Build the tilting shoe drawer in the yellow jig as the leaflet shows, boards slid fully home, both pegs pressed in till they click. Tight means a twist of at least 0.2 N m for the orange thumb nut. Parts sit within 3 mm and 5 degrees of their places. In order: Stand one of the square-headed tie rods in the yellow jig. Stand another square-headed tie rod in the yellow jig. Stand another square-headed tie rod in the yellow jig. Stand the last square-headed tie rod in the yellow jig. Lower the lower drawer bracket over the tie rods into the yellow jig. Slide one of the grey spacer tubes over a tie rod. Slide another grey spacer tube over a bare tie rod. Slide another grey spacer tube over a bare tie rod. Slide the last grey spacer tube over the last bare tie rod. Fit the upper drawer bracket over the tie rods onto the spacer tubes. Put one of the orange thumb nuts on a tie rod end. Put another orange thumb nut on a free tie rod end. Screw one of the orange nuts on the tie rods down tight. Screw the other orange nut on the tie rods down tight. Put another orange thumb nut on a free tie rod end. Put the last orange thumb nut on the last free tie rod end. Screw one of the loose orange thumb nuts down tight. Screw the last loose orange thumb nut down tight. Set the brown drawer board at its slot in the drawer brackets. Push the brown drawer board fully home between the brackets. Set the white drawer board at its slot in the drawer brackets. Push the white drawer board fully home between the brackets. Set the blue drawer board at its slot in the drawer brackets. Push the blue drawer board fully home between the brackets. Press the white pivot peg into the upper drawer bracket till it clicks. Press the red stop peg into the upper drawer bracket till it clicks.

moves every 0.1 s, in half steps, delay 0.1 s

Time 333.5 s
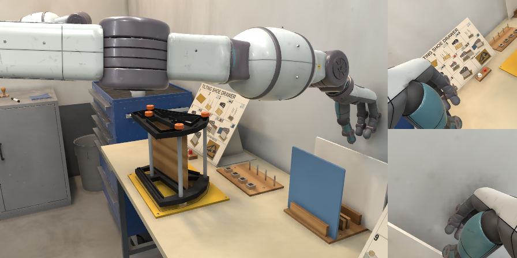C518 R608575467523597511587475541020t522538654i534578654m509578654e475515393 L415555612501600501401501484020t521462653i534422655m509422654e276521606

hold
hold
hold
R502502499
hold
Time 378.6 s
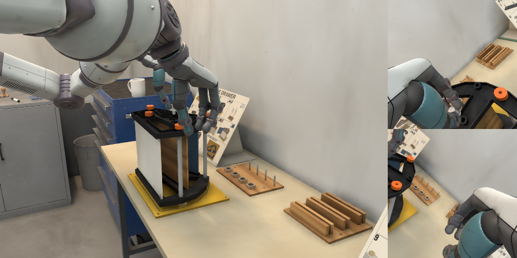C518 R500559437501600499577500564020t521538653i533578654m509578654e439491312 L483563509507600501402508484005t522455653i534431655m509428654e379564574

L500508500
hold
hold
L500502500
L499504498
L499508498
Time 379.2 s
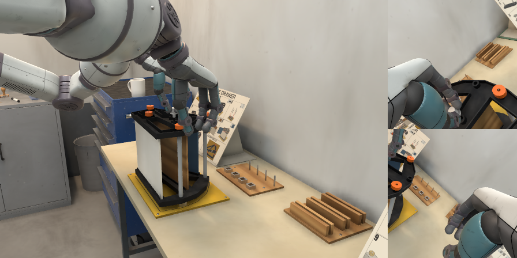C518 R500559437501600499577500564020t521538653i533578654m509578654e439491312 L483564509507600501402507484005t522455653i534431655m509428654e378565574

L499510498
L500510500
L500508500
L500508500
L500508500
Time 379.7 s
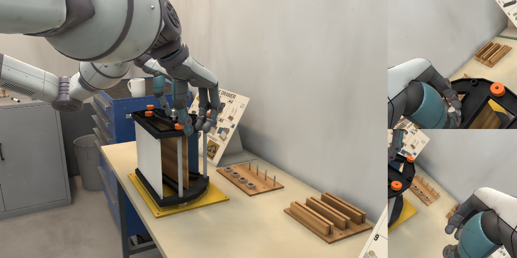C518 R500559437501600499577500564020t521538653i533578654m509578654e439491312 L483567508507600501402507484005t522455653i534431655m509428654e378567574

L500510500
L500508500
L500510500
L500510500
L500512500500500500500
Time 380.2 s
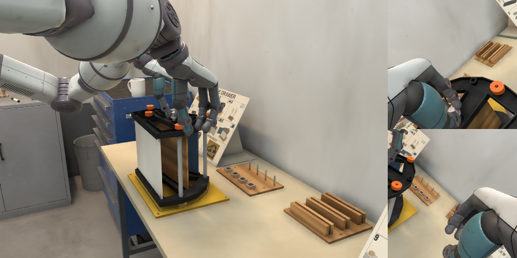C518 R499558437501600499577500564020t521538653i533578654m509578654e439491312 L483568508508600501402508484005t522455653i534432655m509429654e377567574

hold
L499510498500500500500
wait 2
L500502500
L500500500
L500504500
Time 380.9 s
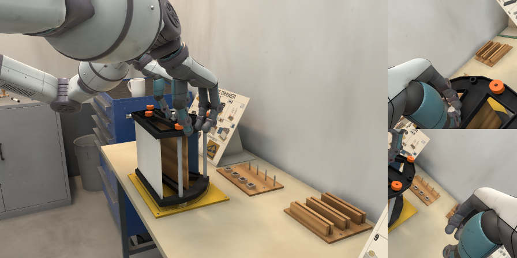C518 R499559437501600499577500564020t521538653i533578654m509578654e439491312 L483569508508600501402508484005t522455653i534432655m509428654e377568574

L500510500
L500514500
L500518500
L500520500
L502522499t499494499m499503500
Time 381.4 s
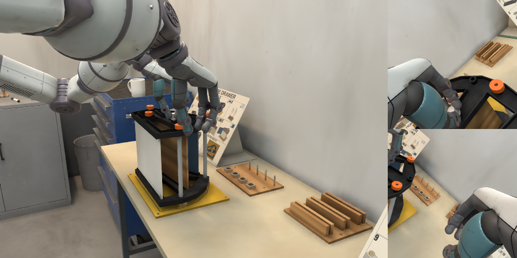C518 R499558437501600499577500564020t521538653i533578654m509578654e439491312 L483569509509600501402509484004t522455652i534432655m509428653e376568574

L502524499
L500524500t500493499
L500524500
hold
hold
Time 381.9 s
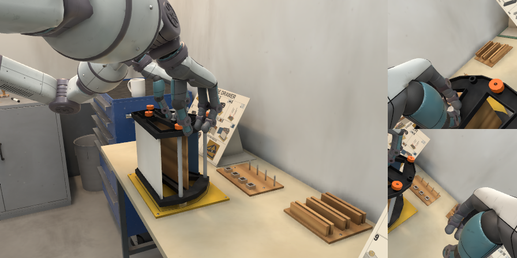C518 R499559436501600499577500564020t521538653i533578654m509578654e439491312 L483570508509600501402509484004t521454653i533432654m508428653e376569574

L503522501
L502526499
L502528499
L503532501
L503532501
hold
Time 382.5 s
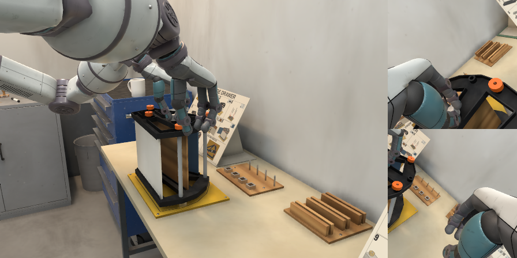C518 R499558436501600499577500564020t521538653i533578654m509578654e439491312 L483570508509600501402509484004t521454653i534432655m508428654e376569574

hold
L502516499
L500502500500500500500t500496498i499503499
L500500500t500499500i500501500m500501500
Lt500500499i500499500m500499500
Lt499500500
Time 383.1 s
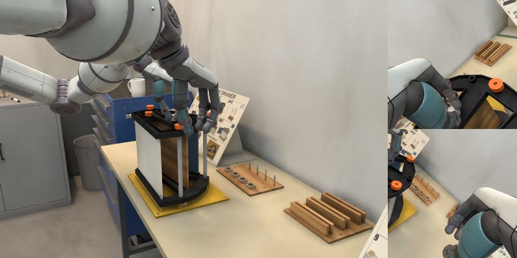C518 R500559437501600499577500564020t521538653i533578654m509578654e439491312 L483570508508600501402508484004t522455653i533431655m508428654e376569574

Lt499500500i500499500m500499500
Lt500501500i500499500m500499500
Lt500503500i500497500m500497500
Lt500507500i500491499m500492500
Li500489499m501490500
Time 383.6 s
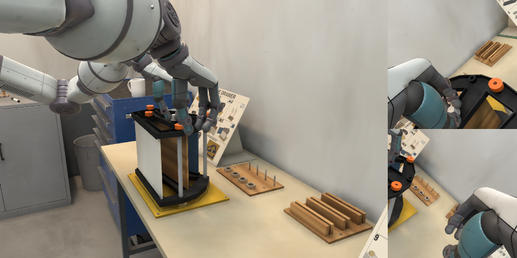C518 R500558437501600499577500564020t521538653i533578654m509578654e439491312 L483570508509600501402509484009t521456653i534429655m508425654e376569574

Lt500505500i500494500m501495500
L500498500m501500500
L500486500m500503500
L501468502t500502500i500499500m500501500e510480505
L502454514500504500500t500502500e510470512
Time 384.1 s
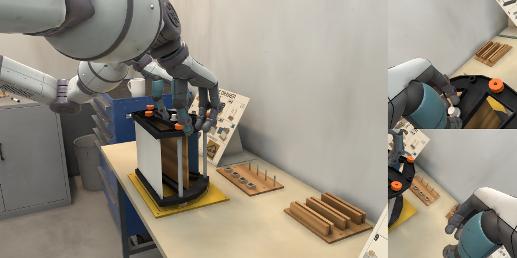C518 R499558437501600499577500564020t521538653i533578654m509578654e439491312 L483569508509600501402509484023t521463653i534420655m509419654e376569574

L505450530500508500500e500466521
L510466564500516500500
L514482592500522500500
L514496613500526500500
L516498617498526501500
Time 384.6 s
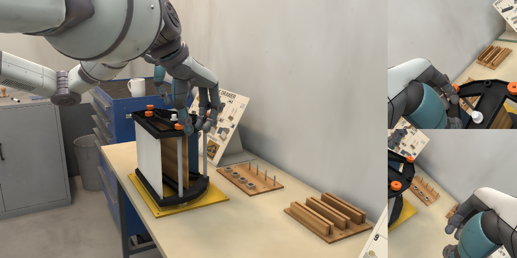C518 R500558436501600499577500564020t521538653i533578654m509578654e439491312 L485559519509600501401509494026t521465653i534419655m509419654e373561580

L518502616498526501500
L516512612500526500500
L515528608500524500500
L513542607500522500500
L510558599500518500500
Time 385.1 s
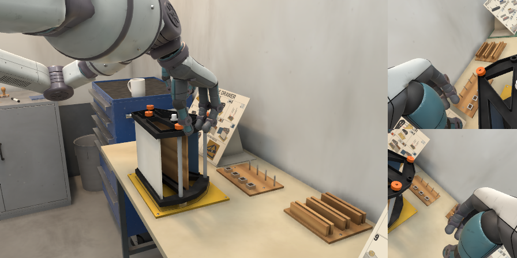C518 R499558437501600499577500564020t521538653i533578654m509578654e439491312 L488561548508600499402508516026t521465653i534419655m509419654e362558589

L509570589499516498500
L507584577500512500500e471516507
L506592572500510500500
L504594566502508499500
L503596562502508499500
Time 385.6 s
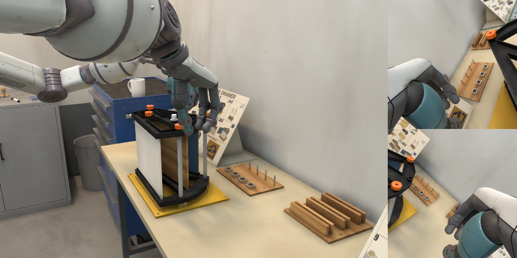C518 R499559437501600499577500564020t521538653i533578654m509578654e439491312 L490580570507600498405507529026t521465653i534419655m509419654e355561591

L503596562502508499500
L503596564500508500500
L504594560500508500500
L502590554500506500500
L501584535
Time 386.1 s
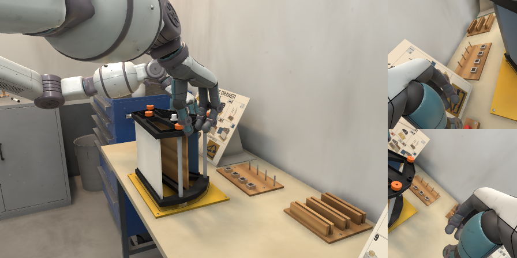C518 R499558437501600499577500564020t521538653i533578654m509578654e439491312 L491604586507600498407507536026t521465653i534419655m509419654e353567589

L500574519502502499500
L502554506
L501540502e499508496
L500522500
hold
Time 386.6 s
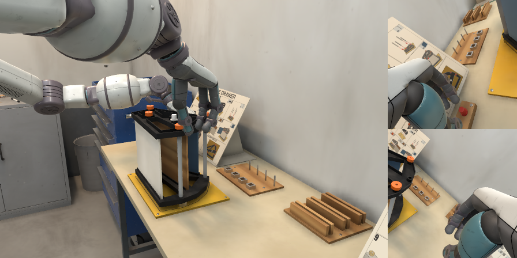C518 R500558437501600499577500564020t521538653i533578654m509578654e439491312 L491619591507600498408507538026t521465653i534419655m509419654e354571586

hold
hold
hold
L508508493m500499500
L515516487t501496500i500502500m500501500
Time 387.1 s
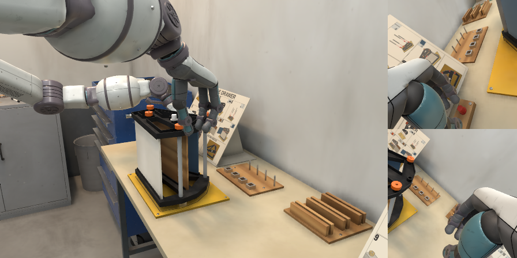C518 R499558437501600499577500564020t521538653i533578654m509578654e439491312 L491621591507600498408507538026t521465653i534419655m509419654e354571586

L518522484t500499500i500501500
L515522487t500499500m500501500
L512522490t500501500m500501500
L505524494
L501522497
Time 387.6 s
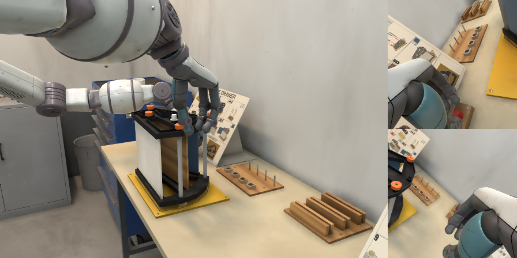C518 R500559437501600499577500564020t521538653i533578654m509578654e439491312 L495626588507600498408507538023t521463653i534420655m509420654e357573583

L500522500
hold
L502506499
hold
Lt500498500i500503500m500502500
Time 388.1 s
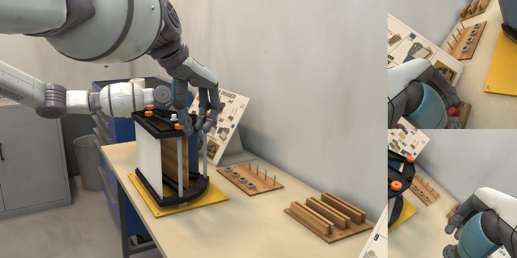C518 R500559437501600499577500564020t521538653i533578654m509578654e439491312 L495630588507600498408507538023t521464653i534420655m509420654e358574582

Lt500496500i500505500m500504500
Li500505500
Lt500496500i500505500m500504500
Lt500497500i500505500m500504500
Lt500497500i500505500m500504500
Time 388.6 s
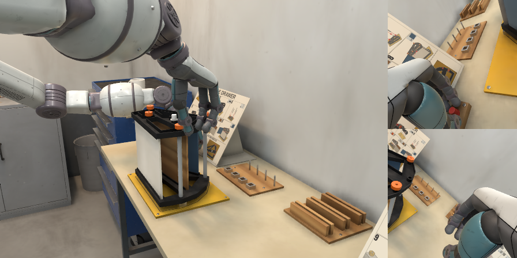C518 R500559437501600499577500564020t521538653i533578654m509578654e439491312 L495630588507600499408507538013t522459653i534426655m509425654e358574582

Lt500497500i500505500m500504500
Lt500496500i500505500m500504500
Lt500496500i500506500m500504500
Lt500499500i499501500m500499500
Lt500496499i499502499m500501499
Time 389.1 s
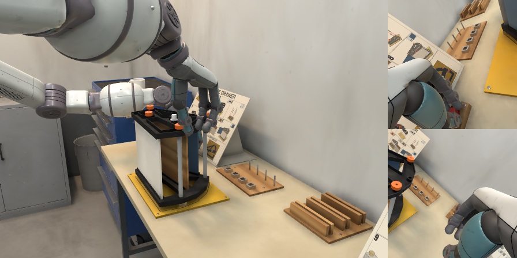C518 R499559437501600499577500564020t521538653i533578654m509578654e439491312 L495630588507600499408507538004t522456654i534433655m509430655e358574582

Lt501493497i499503498m500503498
Lt501494498
hold
Lt500495499
hold
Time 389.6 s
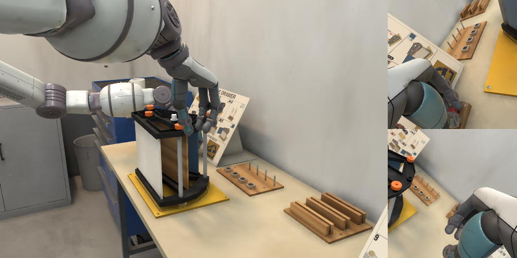C518 R500559437501600499577500564020t521538653i533578654m509578654e439491312 L495630588507600499408507538003t522455653i534433655m509430654e358574582

hold
L500484500t501494498
L500470500
L501456496
L500454487500498500500m499504499
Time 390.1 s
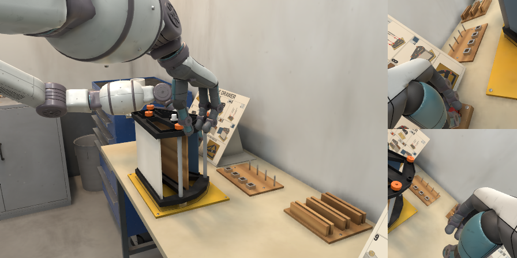C518 R500558437501600499577500564020t521538653i533578654m509578654e439491312 L495626588507600499408507538003t522455653i534433655m509430654e358574582

L504448472500496500500i499504499
L505442456500494500500t500493499
L507434437498492501500m500503499
L508426426500492500500t501492498
L508420420500490500500
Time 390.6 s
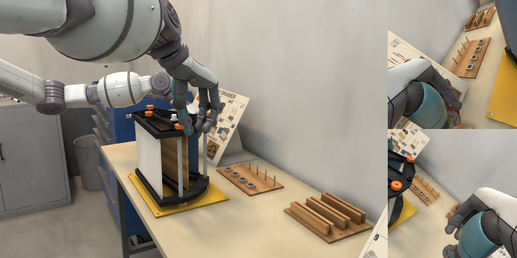C518 R500559437501600499577500564020t521538653i533578654m509578654e439491312 L496611577507600499406507534002t521455653i534434655m509430654e357571584

L508420420500490500500m500504498e516482503
L510418419498490501500
L510418419498490501500
L510420417498490501500
L510420419500490500500
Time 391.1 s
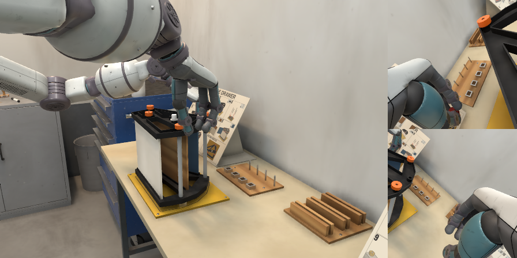C518 R499559437501600499577500564020t521538653i533578654m509578654e439491312 L498593559508600499404508526002t522455653i534434655m509430654e361568584

L510418417500492500500
L510418419500492500500
L510418419501490502500
L510420419501490502500
L510418417500490500500
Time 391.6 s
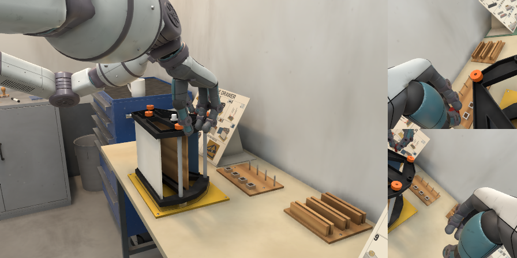C518 R499559437501600499577500564020t521538653i533578654m509578654e439491312 L501573539508600499402508518002t522455653i534434655m509430654e372563581

L508422418500490500500
L507426414500488500500
L504438406500484500500
L499468398500478500500
L495498397500472500500e547502450
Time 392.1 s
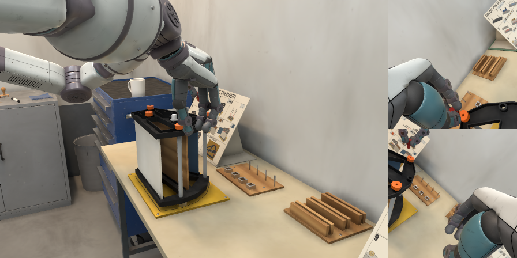C518 R499559437501600499577500564020t521538653i533578654m509578654e439491312 L503553515508600500400508505002t522455653i534434655m509430654e387556572

L492524408500472500500e535512451
L491530425500476500500
L492538448500482500500
L494542468500488500500
L498540486
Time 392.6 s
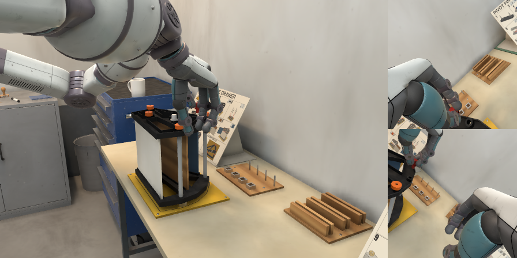C518 R500559437501600499577500564020t521538653i533578654m509578654e439491312 L502558496508600501401508486002t522455653i534434655m509430654e395559561

L498532494
L499522498t499493498
L500508500500500500500
hold
hold
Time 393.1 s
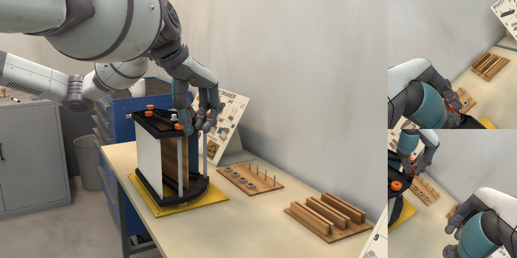C518 R500558437501600499577500564020t521538653i533578654m509578654e439491312 L501564494508600501402508484002t521455653i534434655m509430654e394563560

hold
L500502500
L500504500
L500508500
L500508500
L498510501
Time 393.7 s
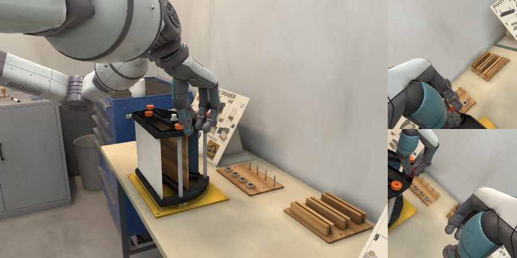C518 R500559437501600499577500564020t521538653i533578654m509578654e439491312 L501565494508600501402508484002t521455653i534434655m509430654e394564560

L498508501
L500510500
L500510500
L500510500
L500508500
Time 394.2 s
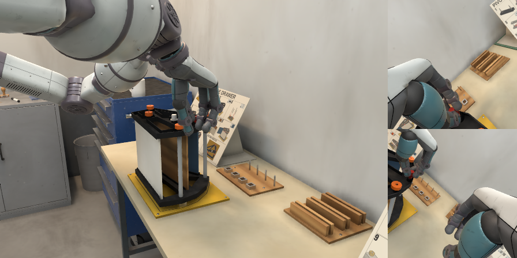C518 R499558437501600499577500564020t521538653i533578654m509578654e439491312 L501568494508600501402508484002t521455653i534434655m509430654e393565560

L500510500
L500510500
hold
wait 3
L500508500
L500512500
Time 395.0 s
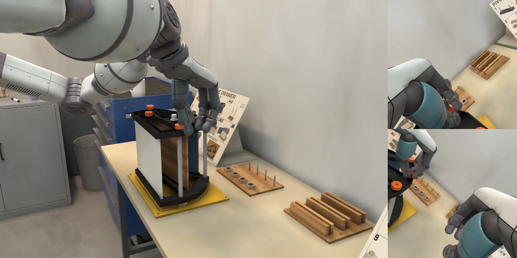C518 R499559437501600499577500564020t521538653i533578654m509578654e439491312 L501568494508600501402508484002t521455653i534434655m509430654e393566560

L500516500
L502520499
L502522499501500502500
L502522499
L500518500
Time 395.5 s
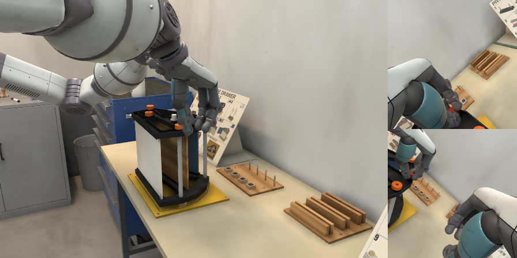C518 R499559437501600499577500564020t521538653i533578654m509578654e439491312 L501570494508600501402509484002t521454653i534434655m509430654e392567559

L500520500
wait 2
L502512499
L500504500t501495499i499503499m500503500
L500502500t500498500i500501500m500501500
Lt500501500i500499500m500499500
